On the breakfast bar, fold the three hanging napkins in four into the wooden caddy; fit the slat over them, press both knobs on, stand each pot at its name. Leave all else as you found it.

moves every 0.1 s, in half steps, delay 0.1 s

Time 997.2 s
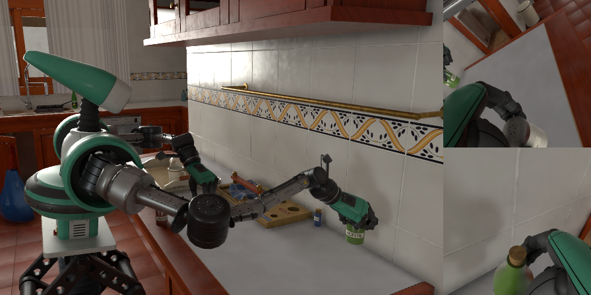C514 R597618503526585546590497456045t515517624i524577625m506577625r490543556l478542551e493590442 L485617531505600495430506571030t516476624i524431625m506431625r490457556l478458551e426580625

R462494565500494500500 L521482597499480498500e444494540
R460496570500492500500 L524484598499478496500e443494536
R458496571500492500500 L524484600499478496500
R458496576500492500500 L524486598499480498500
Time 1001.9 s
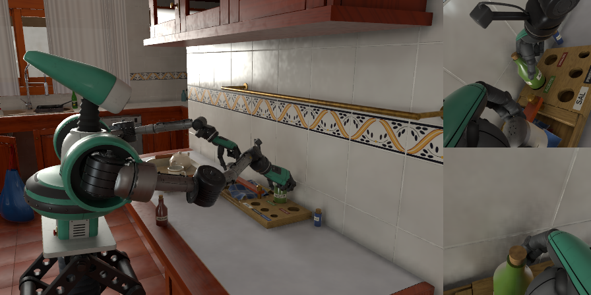C514 R559627602512585551598497482045t515517624i524577625m506577625r490543556l478542551e489592505 L510612621516599497403516518030t516476625i524432625m506431625r490457556l478458551e397579641

R500506500
R497504499
R497500499
hold
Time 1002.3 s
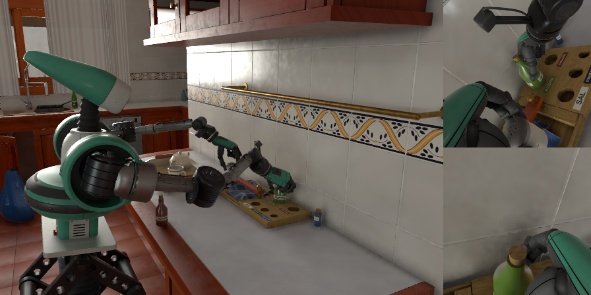C514 R559629602512585551598497482045t515517624i524577625m506577625r490543556l478542551e489593505 L510612621516599497403516518030t516476625i524432625m506432625r490457556l478458551e397579641

R500498500
hold
Lt501475492
hold
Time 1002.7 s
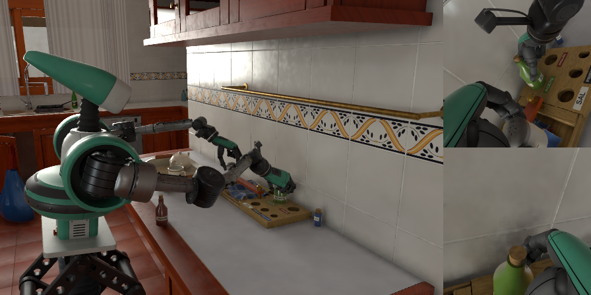C514 R559629602512585551598497482045t515517624i524577625m506577625r490543556l478542551e489593506 L510612621516599497403516518030t516476625i524432625m506432625r490457556l478458551e397579641

R497498499
R497500499
R499504498
R499506498
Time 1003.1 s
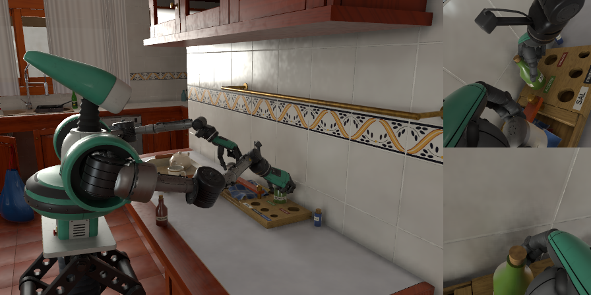C514 R559629602512585551598497482045t515517624i524577625m506577625r490543556l478542551e489593505 L510612621516599497403516518030t516476624i524432625m506431625r490457556l478458551e397579641

R500508500
R498506501
R497506499
R497510499
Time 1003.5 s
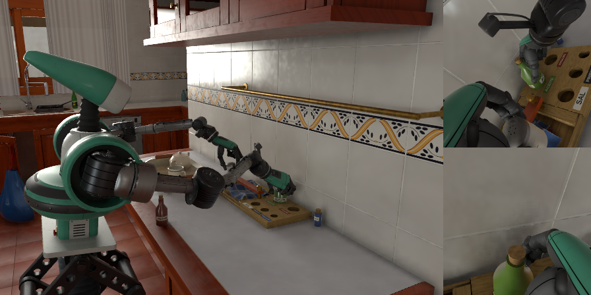C514 R559631602512585551598497482044t515517624i524577625m506577625r490543556l478542551e488594506 L510612621516599497403516518030t516476624i524432625m506431625r490457556l478458551e397579641

R499510498498500501500
R499510498 L500498500
hold
hold
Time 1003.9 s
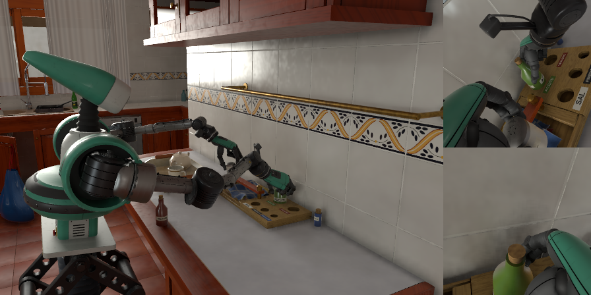C514 R559631602512585551598497483044t516517624i524577625m507577625r490543556l478542551e488594506 L510612620516599497403516518030t516476624i524432625m506431625r490457556l478458551e397579641

R500504500
R500500500t501515498i498491499m500492498
R500500500t500505500i499497500m500497500
Rt500499500i500501500m500501500
Rt500499500
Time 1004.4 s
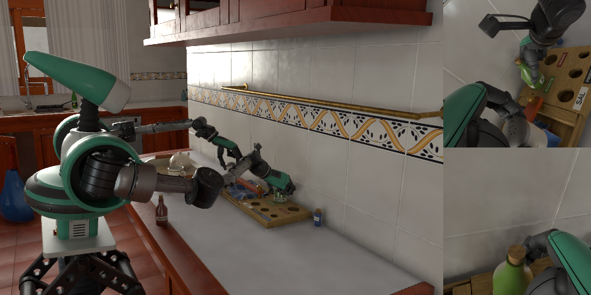C514 R559631602512585551598497482046t516516624i524577626m507577625r490543556l478542551e488594506 L510612621516599497403516518030t516476624i524432625m506431625r490457556l478458551e397579641

Rt500499500i500502500m500502500
Rt500498500i500502500m500503500
Rt500495500i500506500m500506500r500499501l500499501
Rt500490500i500510500m500510500r500499502
Rt499492500i500508500m500508500r500498506l500499504
Rr500499504l501499503
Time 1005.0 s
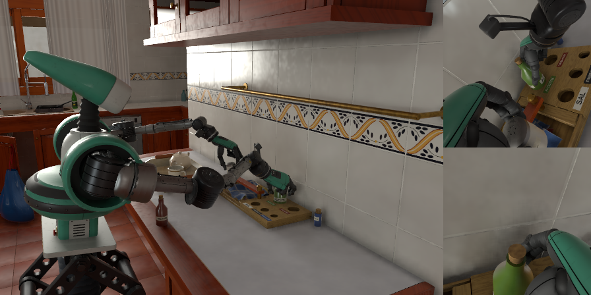C514 R559631602512586550598497482059t516510624i524585626m507584625r490542557l478541551e488594506 L510612621516599497403516518030t516476624i524432625m506431625r490457556l478458551e397579641

Rr500499507l501499506
hold
Rr500499504l500499504
Rr500500502l500500502
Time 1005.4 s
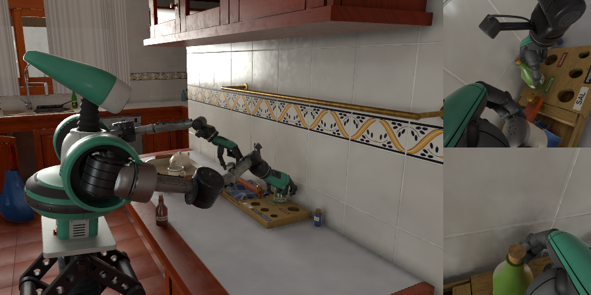C514 R559631602512586550598497482069t515505624i524589626m507589625r490541564l479539557e488594506 L510612621516599497403516518030t516476624i524432625m506431625r490457556l478458551e397579641

hold
hold
R499494498
R499488498
R498478494
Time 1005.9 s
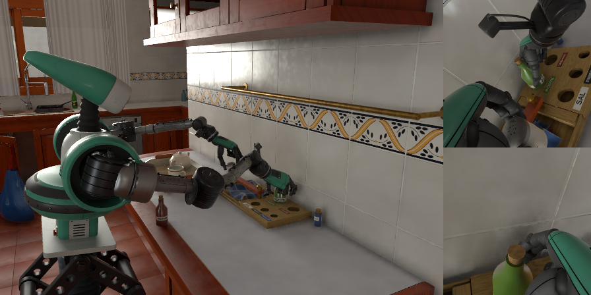C514 R559631602512586550598497482069t515505624i524589626m507589625r490541566l478539559e488594506 L510612621516599497403516518030t516476624i524432625m506431625r490457556l478458551e397579641

R497472491e513490482
R496468482e516490475
R496468478
R495470474
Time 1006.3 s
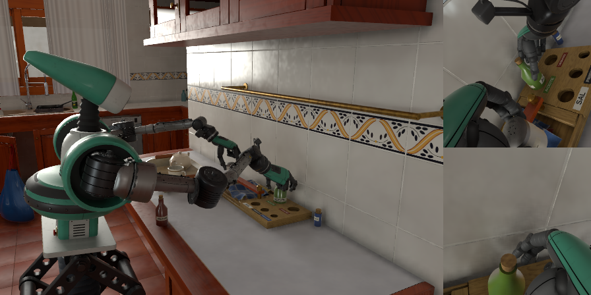C514 R558625599512586550598497482069t515505624i524589626m507589625r490541566l478539559e490592503 L510612621516599497403516518030t516476624i524432625m506431625r490457556l478458551e397579641

R494470472500498500500
R492468467500494500500 L503500497501500502500
R490468457497488499500 L506498493
R489466442496480500500 L510498488501500502500
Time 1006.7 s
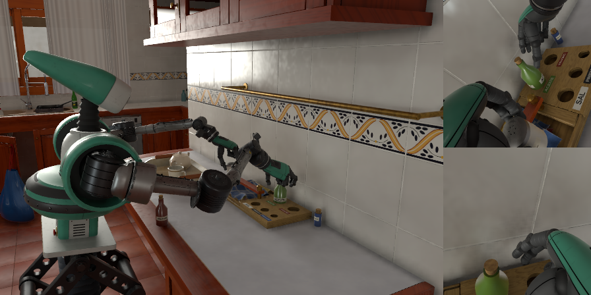C514 R557618593511586551599496485069t515505624i524589626m507589625r490541566l478539559e494592495 L510612620515599497403515518030t516476624i524432625m506431625r490457556l478458551e397578640

R488464432493474498500 L513498484501500502500
R485464425493468498500 L519498482501500504500
R483468425493464498500e513490408 L522498479500500504500
R482476430493462498500 L522498479500500504500
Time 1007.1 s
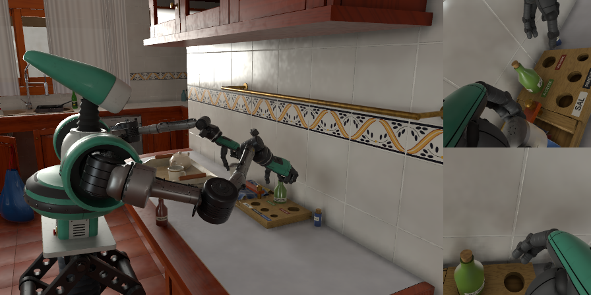C514 R553612579503588548600494504069t515505624i524589626m507589625r490541566l478539559e497593479 L514612617513599498402513518030t515476624i524432625m506431625r490457556l478458551e401578639

R481480437493464498500 L522500479501500504500
R480488448495466498500 L523500476501500504500
R480494458495468498500 L525500476501500504500e531490486
R480498465495470498500 L526502473501500504500
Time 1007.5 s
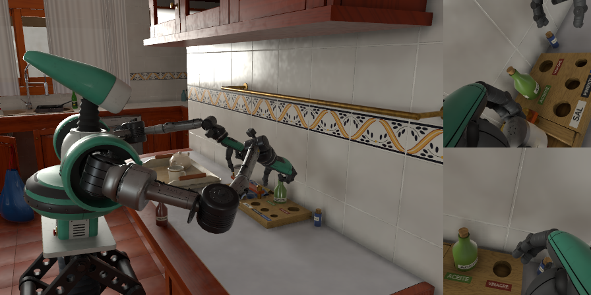C514 R549608566494590544595492529069t515505624i524589626m507589625r490541566l478539559e498591462 L518612612510600498402510518030t515476624i524432625m506431625r490457556l478458551e408578637

R480500469497472499500 L529504470501498504500
R479502472497470499500 L532508467501498504500
R481500473497470499500 L534510464501500504500
R481502473497470499500 L532512467501500504500
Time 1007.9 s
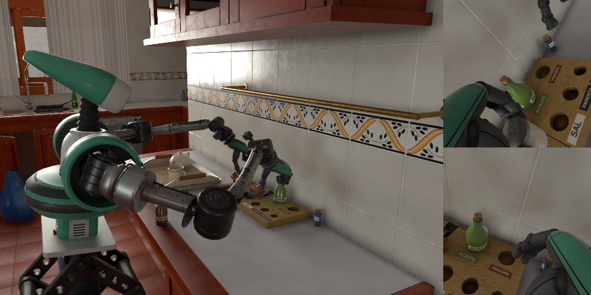C514 R545608560487591539587492549069t515505624i524589626m507589625r490541566l478539559e496591454 L525614606507600499402507517030t515476624i524432625m506431625r490457556l478458551e416577633

R480502475497472499500 L531512467501500504500
R478502476499472498500 L526514471
R478500476499472498500 L521514477501500502500
R478504476497470499500 L515516484
